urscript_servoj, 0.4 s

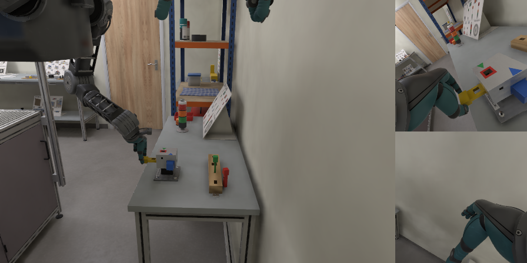R joints 27 120 -17 125 102 -51 29, 438 -411 588, 0 0 -100, 100 0 0, 96, tips 15 -12 123, 21 106 124, 4 106 125, -13 107 122. L joints -31 20 -36 114 -34 -101 133, 184 226 71, 7 1 -100, 1 -100 -1, 13, tips 15 -27 124, 15 -67 125, 7 -45 63, -10 -43 56. Torso joints 625. Base. Camera 432 -763 557, -2 94 -34, 100 3 1
servoj([0.4636, 2.0893, -0.2930, 2.1788, 1.7774, -0.8975, 0.5051]) # right
rq_move(0) # right
set_thumb([0.015, -0.012, 0.123]) # right
set_index([0.021, 0.106, 0.124]) # right
set_middle([0.004, 0.106, 0.125]) # right
set_ring([-0.013, 0.107, 0.122]) # right
servoj([-0.5358, 0.3440, -0.6222, 1.9813, -0.5916, -1.7544, 2.3218]) # left
rq_move(219) # left
set_thumb([0.015, -0.027, 0.124]) # left
set_index([0.015, -0.067, 0.125]) # left
set_middle([0.007, -0.045, 0.063]) # left
set_ring([-0.010, -0.043, 0.056]) # left
set_torso([0.625])
set_base([0.000, 0.000, 0.0000])

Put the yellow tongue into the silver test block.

servoj([0.4636, 2.0893, -0.2927, 2.1780, 1.7783, -0.8981, 0.5041]) # right
servoj([-0.4490, 0.3112, -0.5993, 1.9362, -0.5679, -1.7629, 2.2574]) # left
rq_move(255) # left
set_thumb([0.016, -0.043, 0.120]) # left
set_index([0.017, -0.053, 0.121]) # left
